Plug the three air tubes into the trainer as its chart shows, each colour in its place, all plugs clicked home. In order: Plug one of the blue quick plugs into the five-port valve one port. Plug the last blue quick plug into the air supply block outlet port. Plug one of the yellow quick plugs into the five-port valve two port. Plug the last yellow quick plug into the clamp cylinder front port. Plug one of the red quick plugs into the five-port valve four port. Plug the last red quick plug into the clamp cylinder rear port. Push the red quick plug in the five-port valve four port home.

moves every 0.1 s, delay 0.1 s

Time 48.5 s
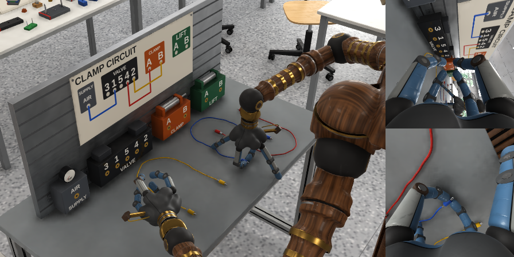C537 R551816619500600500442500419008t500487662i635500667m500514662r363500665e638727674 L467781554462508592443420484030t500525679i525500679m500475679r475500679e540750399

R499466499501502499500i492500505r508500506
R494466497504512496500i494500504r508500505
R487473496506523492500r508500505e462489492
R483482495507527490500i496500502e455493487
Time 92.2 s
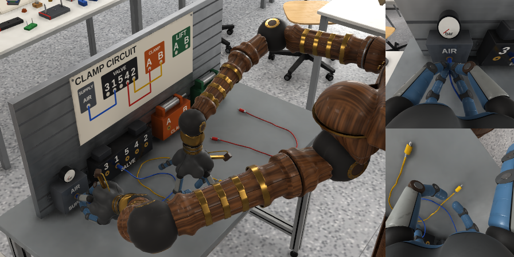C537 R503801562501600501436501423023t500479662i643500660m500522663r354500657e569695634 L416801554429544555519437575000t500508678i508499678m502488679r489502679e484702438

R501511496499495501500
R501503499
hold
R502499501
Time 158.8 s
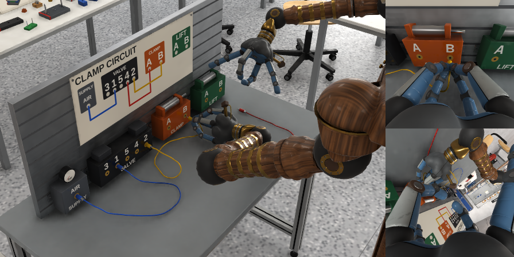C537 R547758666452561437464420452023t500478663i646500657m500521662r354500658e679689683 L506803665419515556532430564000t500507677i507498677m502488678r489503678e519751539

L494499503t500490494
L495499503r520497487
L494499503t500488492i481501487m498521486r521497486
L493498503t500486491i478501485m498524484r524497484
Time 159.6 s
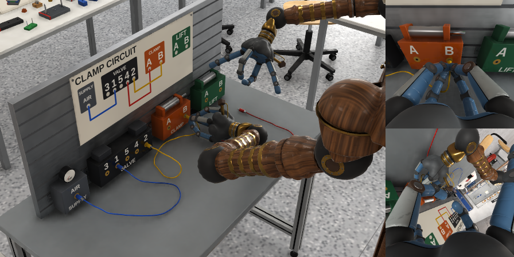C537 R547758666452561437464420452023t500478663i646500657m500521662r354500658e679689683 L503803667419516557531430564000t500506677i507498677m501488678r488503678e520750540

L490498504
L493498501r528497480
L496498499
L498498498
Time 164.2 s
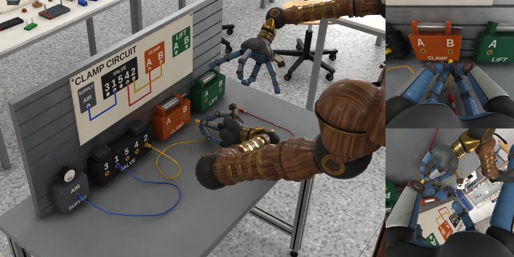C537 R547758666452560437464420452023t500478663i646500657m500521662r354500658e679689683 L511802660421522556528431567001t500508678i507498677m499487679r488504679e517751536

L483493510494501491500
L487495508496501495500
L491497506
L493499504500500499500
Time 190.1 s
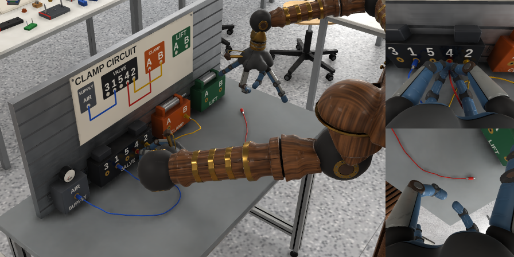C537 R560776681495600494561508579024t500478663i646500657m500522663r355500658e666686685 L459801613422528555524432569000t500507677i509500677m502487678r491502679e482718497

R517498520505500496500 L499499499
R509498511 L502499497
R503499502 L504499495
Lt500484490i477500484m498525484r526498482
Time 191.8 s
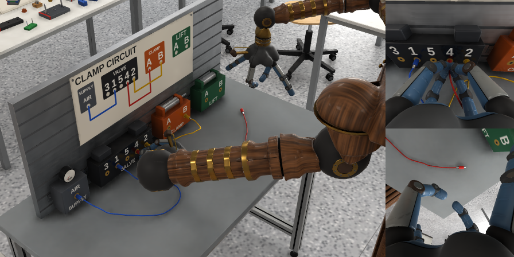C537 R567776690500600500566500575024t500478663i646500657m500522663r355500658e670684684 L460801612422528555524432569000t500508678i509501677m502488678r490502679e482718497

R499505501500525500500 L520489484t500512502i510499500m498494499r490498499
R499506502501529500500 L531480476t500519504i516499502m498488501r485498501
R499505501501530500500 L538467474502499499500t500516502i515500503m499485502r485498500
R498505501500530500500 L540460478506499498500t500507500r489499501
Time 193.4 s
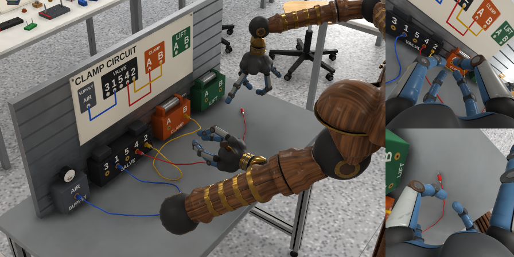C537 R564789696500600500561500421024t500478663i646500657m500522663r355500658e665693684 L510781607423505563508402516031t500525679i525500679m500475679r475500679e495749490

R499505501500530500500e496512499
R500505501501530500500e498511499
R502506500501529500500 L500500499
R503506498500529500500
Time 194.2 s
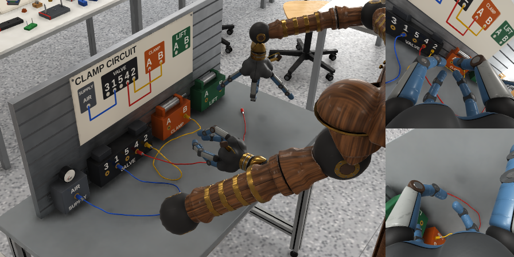C537 R565795696500600500467500406024t500478663i646500657m500522663r355500658e666700684 L510781607423505563508402516031t500525679i525500679m500475679r475500679e495749490

R503502499500530500500
R502501500500530500500
R499501501501529500500
R497502503501529500500
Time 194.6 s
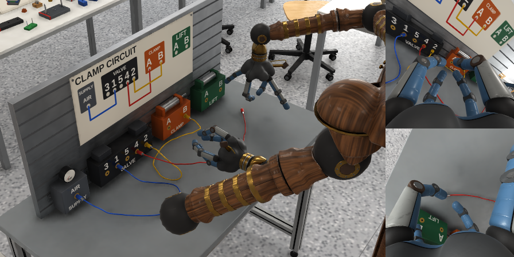C537 R566796696500600500432500427024t500478663i646500657m500522663r355500658e667701684 L510781607423505563508402516031t500525679i525500679m500475679r475500679e495749490

R495505504500530500500
R494508506500530500500
R491511507500530500500
R490512508500528500500
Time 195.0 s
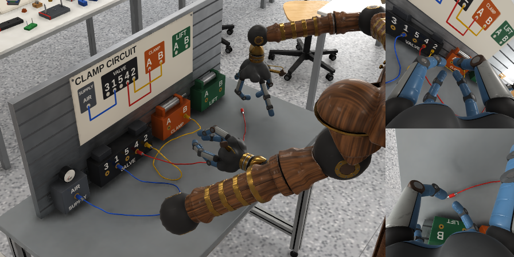C537 R563799699500600500406500465024t500478663i646500657m500522663r355500658e665704683 L510781607423505563508402516031t500525679i525500679m500475679r475500679e495749490

R492510506501523500500e488515497
R493507504501517501500e493532493
R496504502501511501500e497537491
R500502500e497522494
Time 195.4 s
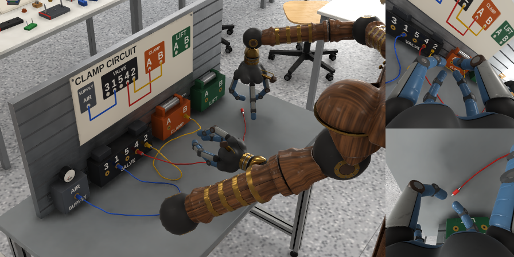C537 R559804702500600500400500497024t500478663i646500657m500522663r355500658e661713681 L510781607423505563508402516031t500525679i525500679m500475679r475500679e495749490

hold
hold
hold
R500499499500500500500
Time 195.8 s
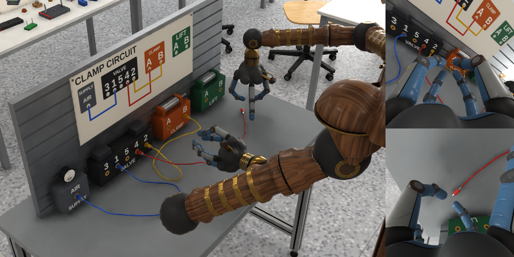C537 R560804703500600500400500499024t500478663i646500657m500522663r355500658e661718680 L510781607423505563508402516031t500525679i525500679m500475679r475500679e495749490

R499501499
R493510497
R487520496
R487524496
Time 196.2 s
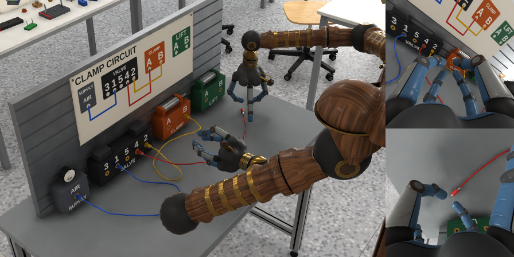C537 R557808702500600500400500499024t500478663i646500657m500522663r355500658e659719680 L510781607423505563508402516031t500525679i525500679m500475679r475500679e495749490

R490523498500500500500
R496518499
R500512498
R501505498
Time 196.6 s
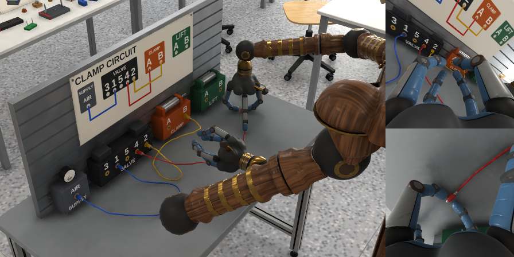C537 R554817702500600499400500499024t500478663i646500657m500522663r355500658e653724678 L510781607423505563508402516031t500525679i525500679m500475679r475500679e495749490

R500501498
hold
hold
Rt500504500m500496500
hold
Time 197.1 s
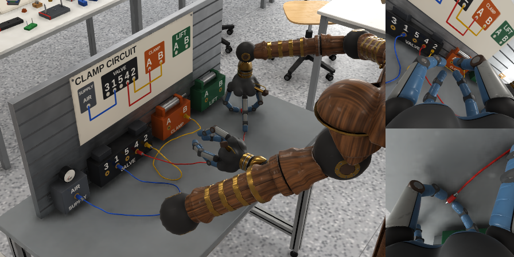C537 R554818702500600500400500499023t500479662i646500657m500521662r355500658e653725677 L510781607423505563508402516031t500525679i525500679m500475679r475500679e495749490

Rt500504501m500496501
Rt500504501m500496501
Rt500504501m500496501
Rt500505500m500495500
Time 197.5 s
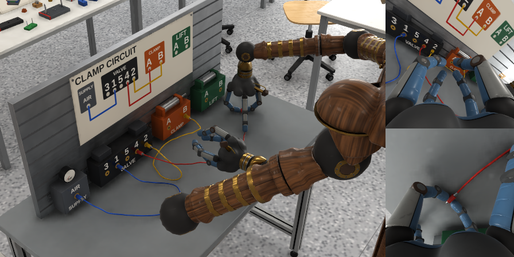C537 R554818702500600500400500499011t500485663i646500657m500516663r355500658e653725677 L510781607423505563508402516031t500525679i525500679m500475679r475500679e495749490

Rt500500501m499500500
Rt500501499i498500502m500497498r501500501
Rt500503497i495500505m500494495r505500504
Rt500504496i493500506m500492494r508500506
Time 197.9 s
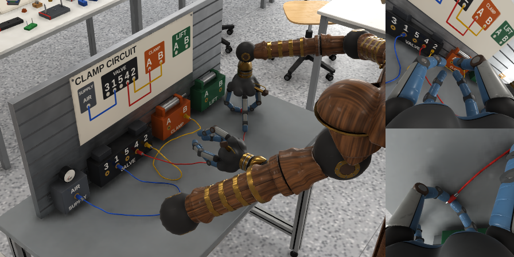C537 R554818702500600500400500499009t500486663i646500658m500515662r355500658e653725677 L510781607423505563508402516031t500525679i525500679m500475679r475500679e495749490

Rt500505497i492500507m500492495r508500506
Rr508500506
R501497499i492500506r508500506
R501492499i490500508
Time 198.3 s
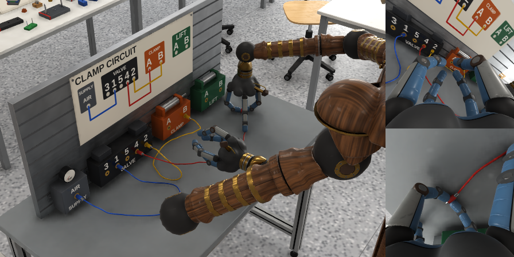C537 R554818702500600500400500499007t500487662i643500661m500514662r362500663e653725677 L510781607423505563508402516031t500525679i525500679m500475679r475500679e495749490

R500482498r508500505
R500468498500499501500i492500506r508500505
R500460492499496507500i493500505r508500505
R499461481497491516500r508500504
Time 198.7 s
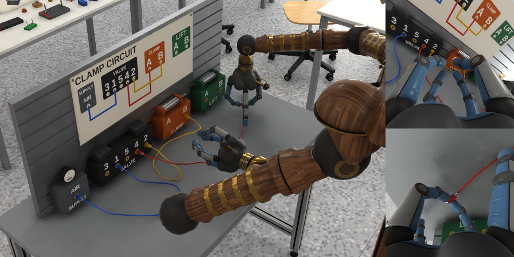C537 R553806701495600499400495496007t500487662i631500669m500514662r373500671e658720679 L510781607423505563508402516031t500525679i525500679m500475679r475500679e495749490

R499466473496487523500r508500504
R499473471495485526500r507500504
R497480471493485527500 L505499505502502497500
R495484472491485527500r505501503 L511499515506505491500
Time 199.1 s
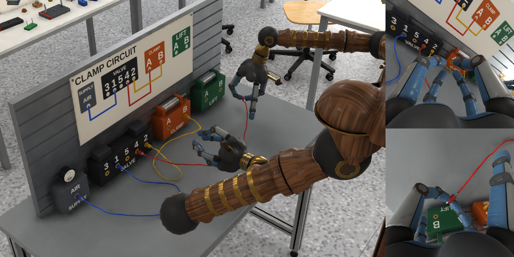C537 R552794688461591488411460477007t500487662i629500671m500514662r381499675e681729675 L511781608424505564506401515031t500525679i525500679m500475679r475500679e496749490

R494487473490485526500 L519500524510509485500
R494491474489485526500 L525499531513511482500
R493493474487485526500 L528499534514512480500
R491495475486486525500e493548469 L528499535514513479500
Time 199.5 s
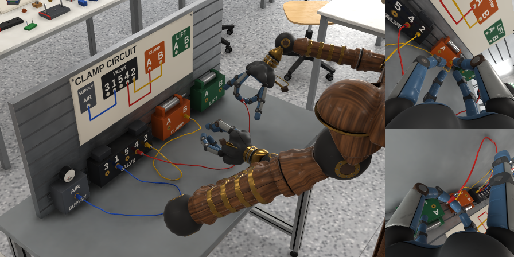C537 R548788676436568463440426469007t500487662i628500671m500514662r384500677e690747663 L521781622436511576482402498031t500525679i525500679m500475679r475500679e499753492

R490496475485486524500e481544472 L528499536514514479500
R489498475483485523500e471537477 L528499535514514479500
R487498476482485522500 L525499531513513481500
R486498476481485521500 L521500525511511485500
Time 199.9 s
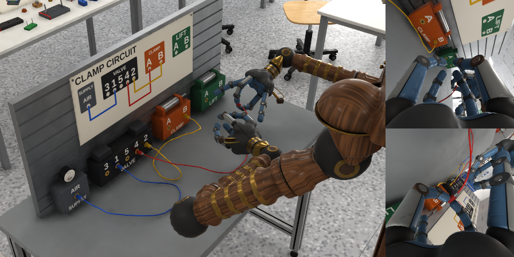C537 R544786667430537439471407478007t500487662i628500671m500514662r384500677e683760654 L532781636452511587454412486031t500525679i525500679m500475679r475500679e502756494

R488498478482486519500 L514500516507508490500
R490499481485489515500 L506499506503504495500
R493499487490493510500
R497499493
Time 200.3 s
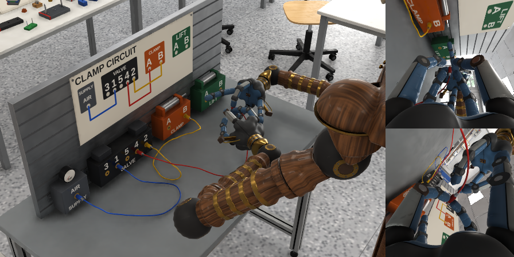C537 R539784658438503422498400498007t500487662i628500671m500514662r384500677e667767650 L537781643461509592442420484031t500525679i525500679m500475679r475500679e504759495

L501499498
R501499498500500500500
hold
hold
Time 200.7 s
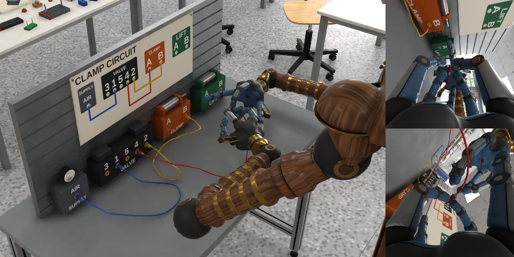C537 R539784657439500421500400500007t500487662i628500671m500514662r384500677e664768650 L538781642461509592442420484031t500525679i525500679m500475679r475500679e504759495

hold
R499500499 L500499498
hold
hold
hold
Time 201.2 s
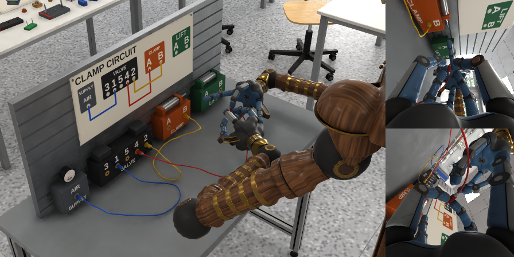C537 R538784658439500421500400500007t500487662i628500671m500514662r384500677e663767650 L537781642461509592442420484031t500525679i525500679m500475679r475500679e504759495

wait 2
L505502508
L511504517
L513505518
L511504514
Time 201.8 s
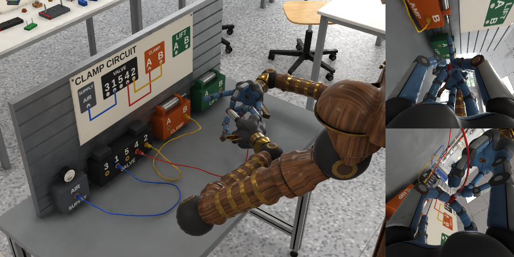C537 R538784658439500421500400500007t500487662i628500671m500514662r384500677e663767650 L540783647461509592442420484031t500525679i525500679m500475679r475500679e506760499

L509503510501501500500
L507501508
L504500504
L502499500500500500500
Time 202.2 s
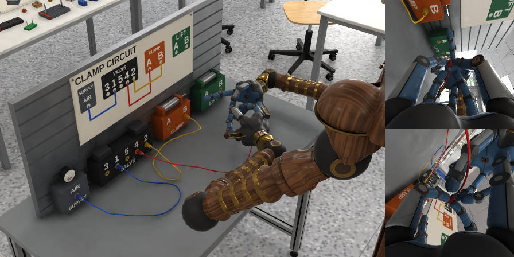C537 R538784658439500421500400500007t500487662i628500671m501514662r384500677e663767650 L544784653462509592442420484030t500525679i525500679m500475679r475500679e510762505

hold
hold
hold
hold
hold
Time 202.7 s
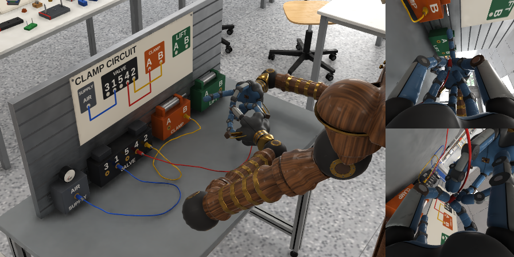C537 R538784658439500421500400500007t500487662i628500671m501514662r384500677e663768650 L544784653462509592442420484030t500525679i525500679m500475679r475500679e510762505

hold
hold
hold
hold
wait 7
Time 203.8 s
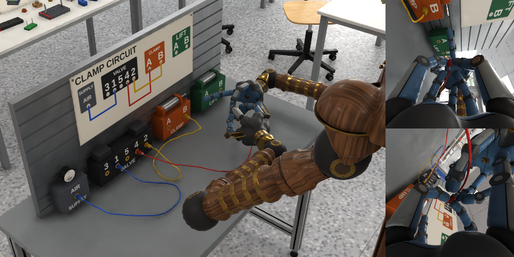C537 R538784658439500421500400500007t500487662i628500671m501514662r384500677e663767650 L544784653462509592442420484030t500525679i525500679m500475679r475500679e510762505

hold
hold
hold
hold
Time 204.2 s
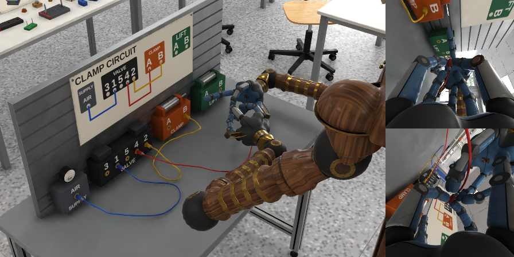C537 R538784658439500421500400500007t500487662i628500671m501514662r384500677e663767650 L544784653462509592442420484030t500525679i525500679m500475679r475500679e510762505

hold
Rm498493496
hold
hold
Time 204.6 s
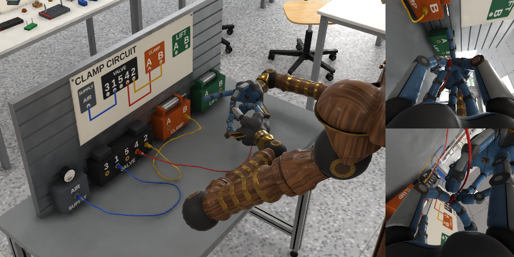C537 R538784658439500421500400500007t500487662i628500671m500514662r384500677e663767650 L544784653462509592442420484030t500525679i525500679m500475679r475500679e510762505

hold
hold
Lt500496500i497500500m500503500r503500500
Lt500495500i495500500m500505500r505500500
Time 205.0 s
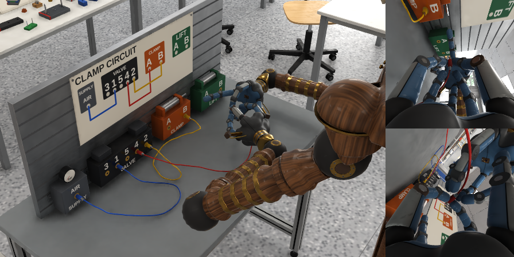C537 R538784658439500421500400500007t500487662i628500671m500514662r384500677e663767650 L544784653462509592442420484030t500525679i525500679m500475679r475500679e510762505

Lt500495500m500505500
Rm500492495 Lt500495500i495500500m500505500r505500500
Lt500495500i495500500m500505500r505500500
Lt500495500i495500500m500505500r505500500
